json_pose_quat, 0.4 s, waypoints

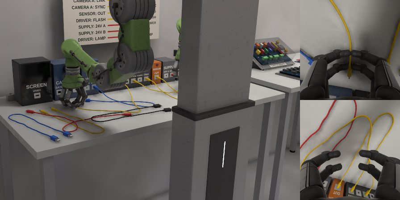R 438 -351 75, 1 0 -100, -42 91 0, 40, tips 18 -28 131, 18 28 130, -18 28 131, -18 -28 131. L 519 200 -1, 0 0 -100, -22 98 0, 0, tips 18 8 132, 18 -6 132, -18 -11 131, -18 11 131. Base. Camera -963 904 551, 76 -57 -30, -60 -80 2
{"right": {"position": [0.438, -0.351, 0.075], "rotation": [0.003, -0.213, 0.977, 0.002], "gripper": 0.040, "thumb": [0.018, -0.028, 0.131], "index": [0.018, 0.028, 0.130], "middle": [-0.018, 0.028, 0.131], "ring": [-0.018, -0.028, 0.131]}, "left": {"position": [0.519, 0.200, -0.001], "rotation": [0.000, 0.111, -0.994, 0.001], "gripper": 0.000, "thumb": [0.018, 0.008, 0.132], "index": [0.018, -0.006, 0.132], "middle": [-0.018, -0.011, 0.131], "ring": [-0.018, 0.011, 0.131]}, "base": [0.000, 0.000, 0.000]}

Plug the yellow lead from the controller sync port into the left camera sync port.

{"right": {"position": [0.439, -0.351, 0.074], "gripper": 0.041}, "left": {"position": [0.519, 0.200, -0.003], "gripper": 0.001, "thumb": [0.018, -0.003, 0.124], "index": [0.018, 0.011, 0.120], "middle": [-0.018, 0.006, 0.121], "ring": [-0.018, -0.005, 0.121]}}
